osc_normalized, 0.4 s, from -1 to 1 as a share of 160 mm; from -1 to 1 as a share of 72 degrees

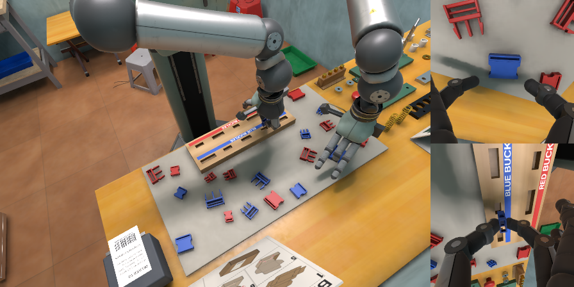R 458 67 83, -24 14 -96, -97 -4 24, 3, tips 0 -11 144, 23 78 145, 0 10 146, -23 79 145. L 652 198 56, 0 1 -100, -29 96 1, 60, tips 0 39 137, 23 -100 131, 0 -38 139, -23 -100 131. Base. Camera 841 -244 646, -56 20 -80, 48 87 -12

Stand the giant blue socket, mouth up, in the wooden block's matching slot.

[0.003, -0.003, 0.000, -0.002, 0.002, -0.001, 1.00, 0.000, 0.000, 0.000, 0.000, 0.000, 0.000, 0.000, 0.000, 0.000, 0.000, 0.000, 0.000, -0.003, -0.007, -0.001, 0.000, 0.000, 0.000, 0.03, 0.000, 0.007, 0.003, 0.000, 0.000, 0.000, 0.000, 0.000, 0.000, 0.000, 0.000, 0.000, 0.000, 0.000, 0.000]
